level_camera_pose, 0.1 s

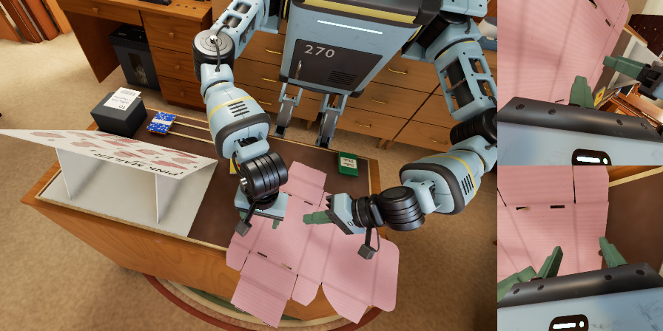R 70 573 244, 8 100 -2, -97 8 25, 70. L 197 568 249, -69 71 17, -69 -71 18, 0. Base. Camera 625, 6 81 59, 100 -7 0
R518643311508600498403508525070 L549642312431571517431429518000 B500500500

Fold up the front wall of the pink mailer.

L549642312431571517432429518000
